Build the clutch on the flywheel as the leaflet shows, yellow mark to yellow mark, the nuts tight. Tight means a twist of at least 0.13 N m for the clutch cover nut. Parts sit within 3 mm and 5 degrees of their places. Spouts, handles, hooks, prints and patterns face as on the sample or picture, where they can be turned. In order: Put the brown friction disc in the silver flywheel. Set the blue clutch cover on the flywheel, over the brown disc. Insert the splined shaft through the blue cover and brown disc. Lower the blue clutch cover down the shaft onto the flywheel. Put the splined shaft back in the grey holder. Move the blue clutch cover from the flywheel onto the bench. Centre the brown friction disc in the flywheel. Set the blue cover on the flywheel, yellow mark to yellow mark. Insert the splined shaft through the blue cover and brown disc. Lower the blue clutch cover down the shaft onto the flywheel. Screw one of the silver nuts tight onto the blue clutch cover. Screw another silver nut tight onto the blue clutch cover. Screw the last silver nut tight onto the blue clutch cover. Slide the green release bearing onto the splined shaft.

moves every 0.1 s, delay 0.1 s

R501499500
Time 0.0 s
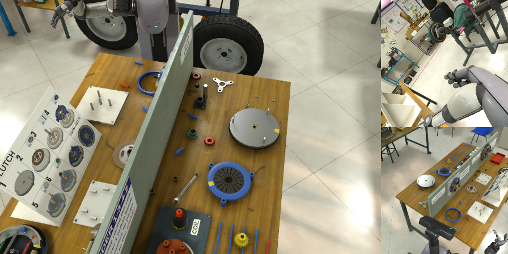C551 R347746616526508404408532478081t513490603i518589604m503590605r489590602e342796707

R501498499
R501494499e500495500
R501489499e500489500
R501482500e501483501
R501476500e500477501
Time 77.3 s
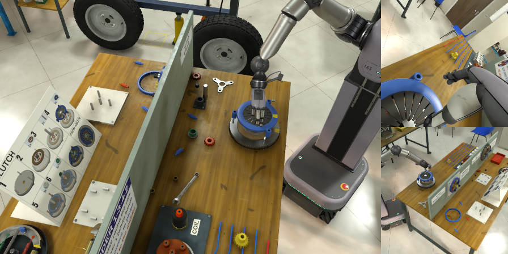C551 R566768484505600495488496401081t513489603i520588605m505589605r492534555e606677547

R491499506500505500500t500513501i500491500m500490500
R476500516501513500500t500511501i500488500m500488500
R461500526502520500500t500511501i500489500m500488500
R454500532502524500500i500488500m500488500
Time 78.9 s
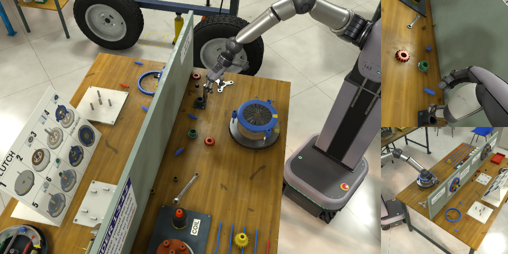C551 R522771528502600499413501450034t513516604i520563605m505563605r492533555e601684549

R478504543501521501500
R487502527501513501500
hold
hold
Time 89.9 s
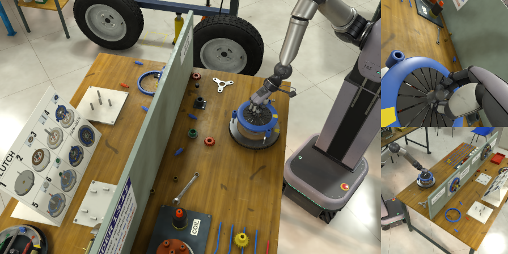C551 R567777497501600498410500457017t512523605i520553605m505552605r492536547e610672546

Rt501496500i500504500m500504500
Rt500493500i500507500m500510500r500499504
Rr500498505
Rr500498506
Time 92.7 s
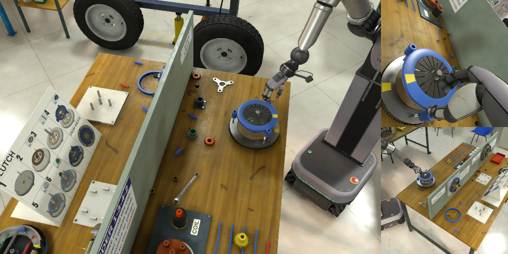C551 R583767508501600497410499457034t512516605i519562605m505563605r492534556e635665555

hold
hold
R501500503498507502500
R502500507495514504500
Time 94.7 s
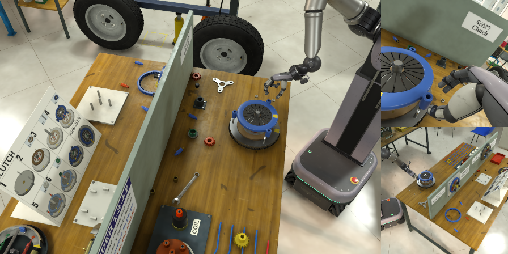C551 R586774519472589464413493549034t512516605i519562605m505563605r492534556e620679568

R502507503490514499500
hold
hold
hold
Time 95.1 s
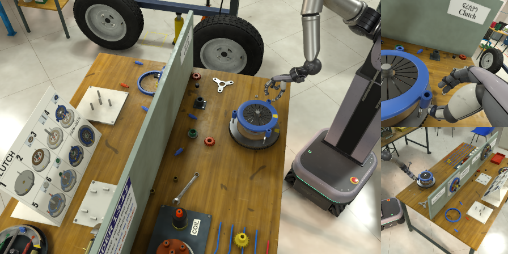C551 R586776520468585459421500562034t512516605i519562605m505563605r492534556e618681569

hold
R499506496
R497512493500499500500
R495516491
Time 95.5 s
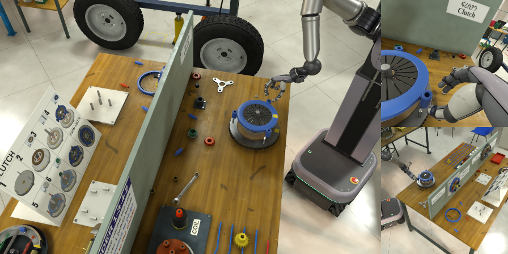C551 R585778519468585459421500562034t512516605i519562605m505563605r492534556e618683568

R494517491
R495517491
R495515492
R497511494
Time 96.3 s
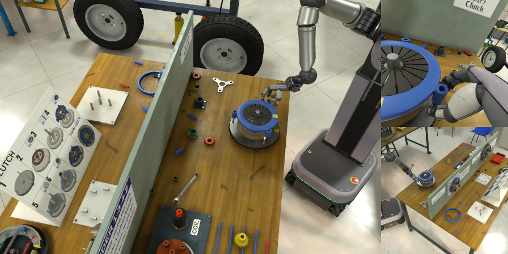C551 R583785515468585459421500561032t513517605i520561605m505562605r492534556e615688562

Ri500495500m500495500
Rt500505500i500495500m500495500
Rt500505500i500495500m500495500
Ri500495500m500495500
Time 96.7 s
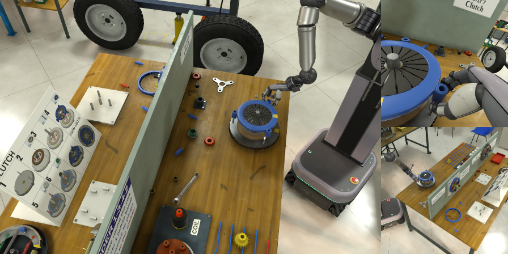C551 R583785516468585459421500561019t513524605i520555605m505555605r492534556e615688562

Rt500505500i500495500m500495500
Rt500501500i500499500m500499500
R501499499t501514495i499494498m500494497r500500499
Rt503527488i498488495m500488494r500500497
Rt505535481i497483492m499484491
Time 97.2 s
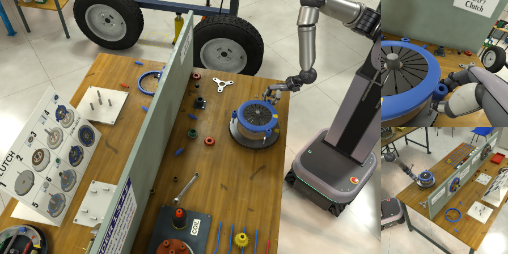C551 R583785515468585459421500561013t512527604i520552605m505553605r492534554e615688562

Rt505533483i497483493
Rt505533483i497483493m500483492r500500498
Rm501482491r500500498
Rr500500498
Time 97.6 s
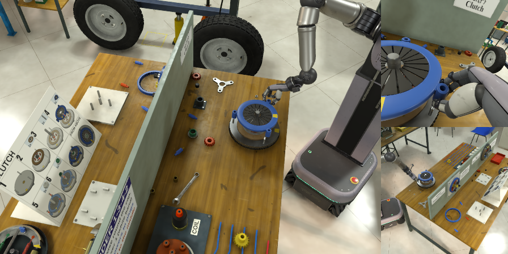C551 R583785516468585459421500561012t512528604i522552605m506553605r492534552e615688562

hold
Rt505526488i496487495m502486493r500500498
Rt505523491i497488496m503488495
Rt505523490m502487494r500501498
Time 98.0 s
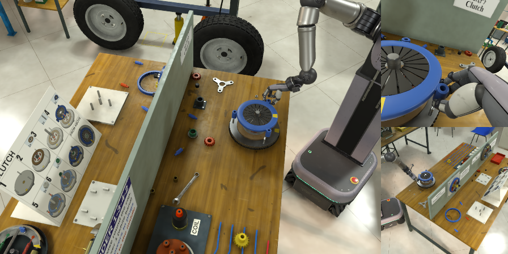C551 R583785515468585459421500561012t512528604i521552605m504553605r492534549e615688562

Ri497487495r500501498
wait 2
R501498499t505528487i497485494m501484492r500501499
R501497498500501500500t506531485i497483493m501483491
R501496497500502500500t506532483i497482492m500482490
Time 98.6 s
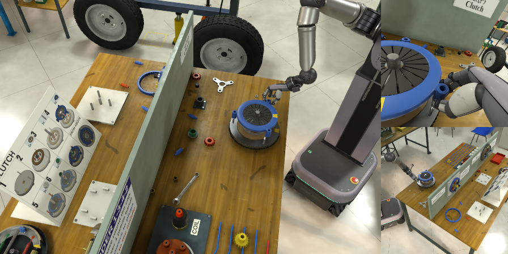C551 R583785515468586459421500561012t512528604i521552605m506553605r492535547e615688562

R502495496m499482491r500501500
R504495495499503501500
R507495494499504501500
R509496494500505501500
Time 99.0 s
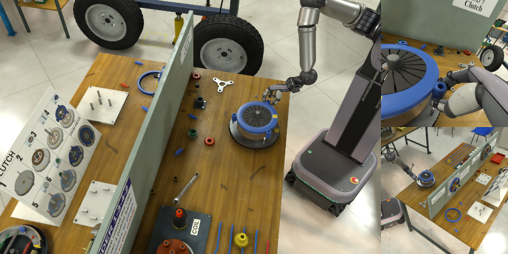C551 R583784515467586460423501564012t515528604i525553606m510553605r492536547e616688560

R508496491500505501500i492479490
R510497488499504500500t506529485m495481492
R511496488499503501500i491479490m495480491
R510495488499501501500t504530484i491483493m495481492
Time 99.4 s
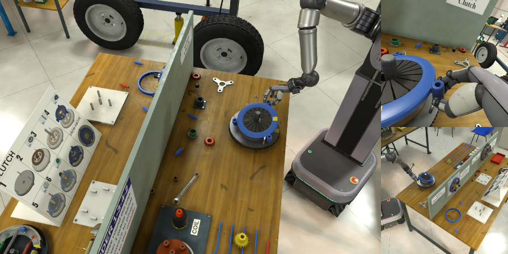C551 R584784514464586463428500570012t513531603i526554606m509556605r492536547e616688557

R510496489
R509496490
hold
hold
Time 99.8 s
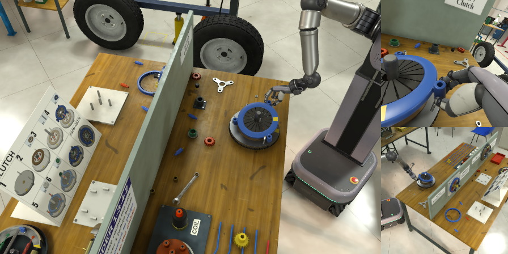C551 R585784514464586464429499570011t510533602i524556606m506558606r492536547e616688556

hold
hold
R504496495499497500500
R501496499499495500500
R498496502498493500500
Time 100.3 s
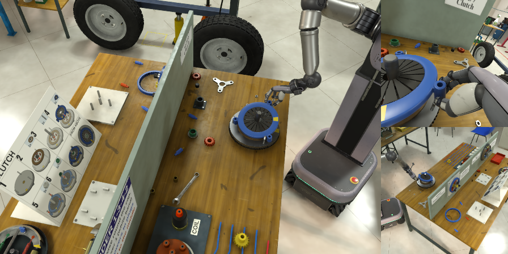C551 R585784514465586463427499568011t510533603i524556606m506558606r492536547e616688556

R496496504498492500500
R494496506499491500500
R493497507499491500500
R493497506499490501500
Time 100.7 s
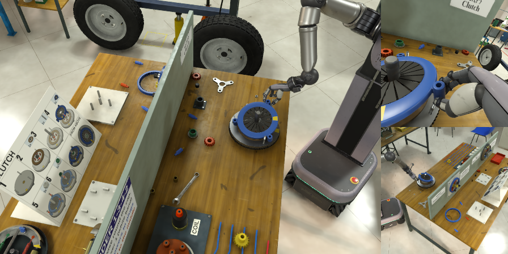C551 R583784515468586460422500563012t510531603i523554606m506555605r492536547e616687561

R492497507499490501500t507531483m499482493
R491497507499490501500
R491496507500491501500
R493497506500492500500t506532481i494483493m498483493
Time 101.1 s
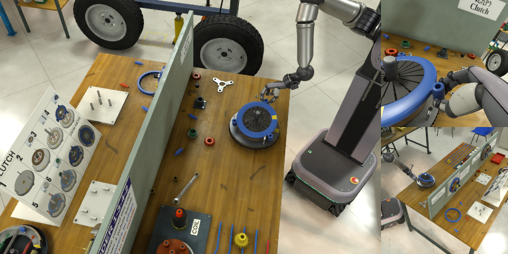C551 R580784518472586456416500554012t510530604i523553606m507555605r492536547e616687567

R494497504500493500500
R497498503
hold
R501497500499499501500
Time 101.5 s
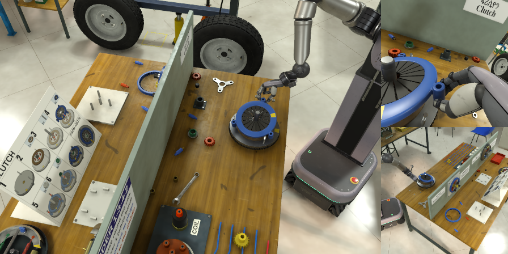C551 R578784519475586455413500549012t509530603i520554606m505555605r492536547e616687569

hold
R502497500
hold
hold
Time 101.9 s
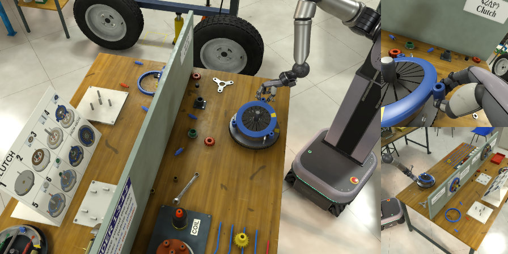C551 R578784519475585455413500549012t509530603i520554606m505555605r492536547e615687570

R502503499
R502508498
R502513497
R502515497
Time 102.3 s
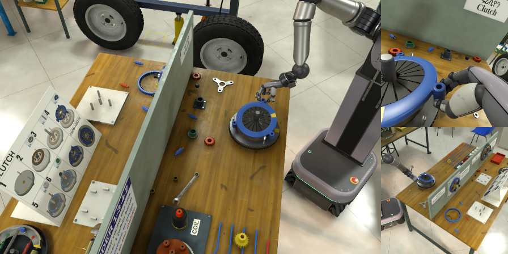C551 R578787519475585455413500549012t509530603i520554606m505555605r492536547e615689568

R502515497
R502515498
R502515499
R501513499i497484494
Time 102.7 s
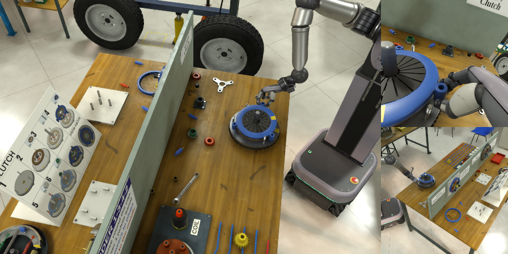C551 R578792518475585455413500549012t508530603i521554606m505555605r492536547e613693566

R501511499
R501508500
R502504500
hold
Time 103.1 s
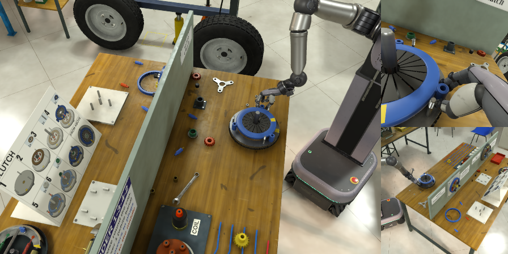C551 R578796518474585454413500549011t508531603i521553606m505555606r492536547e612696564

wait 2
R500500500t506525488i498489496m499486495
R499499501t502509497i499496499m500495499
Rt500499500i500501500m500501500
R500498502t500498500i500503500m500503500
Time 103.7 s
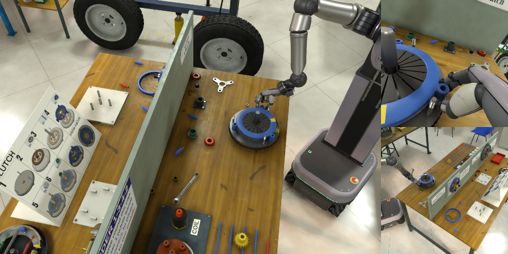C551 R578796518474585454413500549013t508529603i521553606m505555606r492536547e612696564

R503492505t500498499i500504500m500504500
R505484508t500498499i500504500m500504500
R508478511i500502500m500501500e506483520
R508476512t502497501m500499500r500499502e506485525
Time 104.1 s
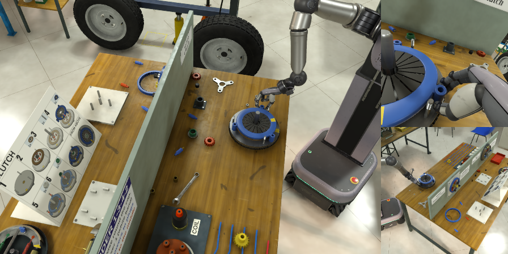C551 R579793520475585454413500549020t507526603i521558606m505559606r492536547e613693567

R506482509t503497502i499499500m500498500r500498505e504493525
Rt504497502m500498500r500498506e500503524
R502496502t503496501i499502500m500501500r500499505e498510523
R502492502501498500500t502492500i500506500m500506500r500499504e500505522
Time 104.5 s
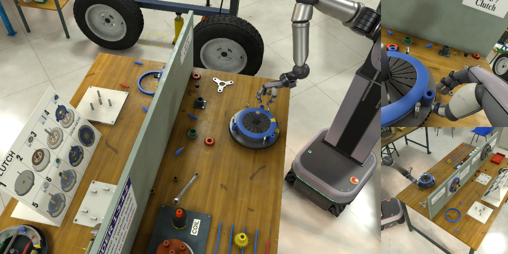C551 R580788522474585454413500549022t511522604i520557606m505557606r492534552e613693575

R504484504503496500500e505495521
R503475504505492500500t501495500
R503470503508487500500
R501469499511483500500
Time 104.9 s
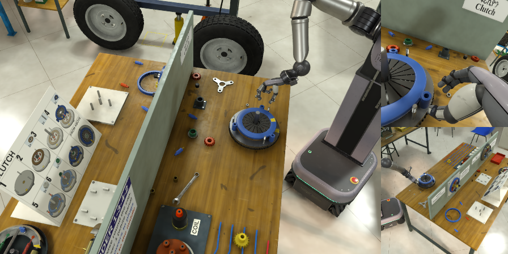C551 R581784523477587456410499544035t512515604i520563606m505563606r492533555e616689581

R501470495512481500500
R502474488513480500500
R503478480513480499500
R504482471513480499500
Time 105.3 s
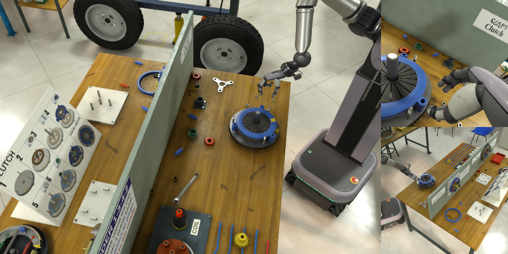C551 R581774521487593465403494522036t512515605i520563606m505564606r492533555e621679579

R505486463512480499500
R507489458512480500500
R508491456512480500500
R508491456512480500500
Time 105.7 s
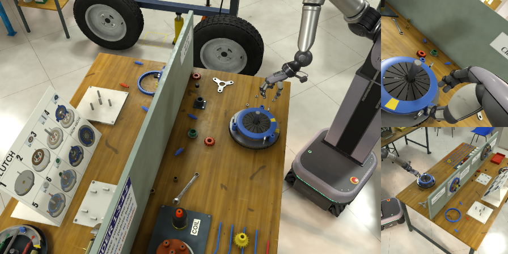C551 R583771511493596474400493502036t512515605i520563606m505564606r492533555e625673566

R508491456512480499500e518489454
R508491456512480499500e520491454
R508491455512480499500e522494454
R509491455512480500500e521497456
